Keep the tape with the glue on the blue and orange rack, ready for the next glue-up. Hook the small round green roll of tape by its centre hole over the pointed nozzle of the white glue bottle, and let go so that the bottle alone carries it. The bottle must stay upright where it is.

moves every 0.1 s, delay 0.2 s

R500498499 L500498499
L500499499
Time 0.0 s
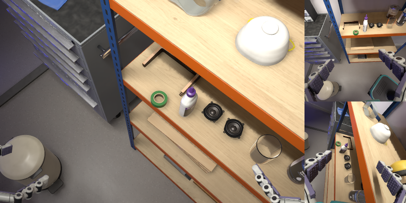C564 R562638295474551582582467546116e535542179 L430668297553562557579487440116e423552210

Re499503498 L500502499e500504501
R500498498e496507495 L500506498e500508501
Re494511491 L500510498e500512501
Re491515487 L500513498e500516500
Re490519485 L500516498e500519501
Re489522483 L500519499e500522501
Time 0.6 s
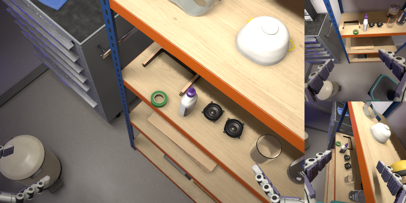C564 R562638295474552582582468546116e533545176 L430671297553562557579487440116e423555210

Re488525482 L500522499e500525501
Re488528482 L500524499e500527501
Re488530482 L500526499e500529501
R500498499e488531483 L500527499e500529501
Re489531484 L500527499e500529502
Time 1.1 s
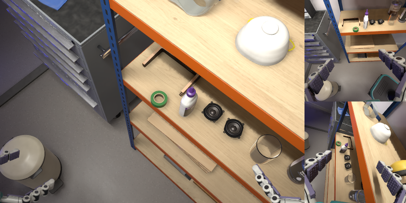C564 R562638295474552582582468546116e528555168 L430680297553562557579487440116e423565210

Re490530486 L500526499e500529501
Re491529487 L501525499e500527501
Re493527489 L501523499e500525500
Re494524491 L501520498e500523501
Re496521493 L500517498e500520501
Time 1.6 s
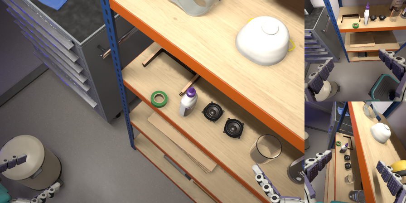C564 R562638295474552582582468546116e523567162 L430691297554562557579487440116e423576210

Re497517495 L500514498e500516501
R501500499 L500510499e499512502
L500506499e499508502
hold
hold
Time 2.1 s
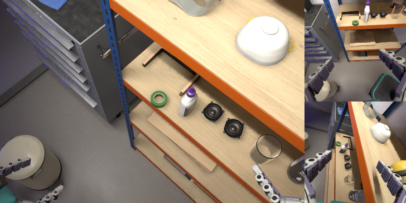C564 R562638295474552582582467546116e522573160 L430697297553562557579487440116e423582210

R500499498
hold
L500499499
hold
L501499500500500500470
L506501504
L512504511501499500500
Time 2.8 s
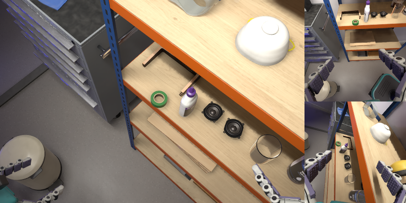C564 R562638295474551582582467546116e522574159 L430698297553562557579487440116e423582210

L523510521501499501500
L533514531502498502500
L541518539502498502500
L546520544503498502500
L548521546503498502500
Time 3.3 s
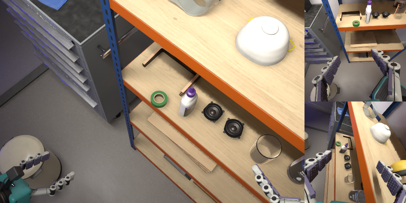C564 R562638295475552582582467546116e522574159 L439702306552562559580488442086e426586217

L549521546503498502500
L549521546503497501500
L549521547503497501500
L549521547503497502500
L549521547503497502500
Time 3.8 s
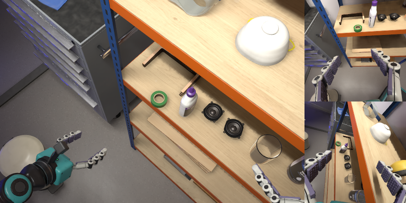C564 R562638295475552582582467546116e522574159 L458711325548561563582492444086e435595232

L549521547503498502500
L549521547503498502500
L549521547503498501500
L548521547503497501500
L548520546503497501500
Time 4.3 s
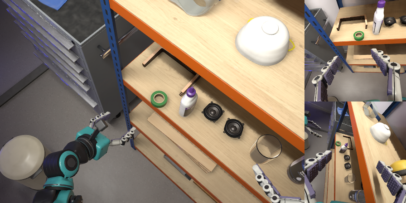C564 R562638295475552582583467546116e521574159 L478721344545560566584496446086e447607243

L547520545
L542518541502498501500
L536516535502499501500
L527511527
L519507518501499501500
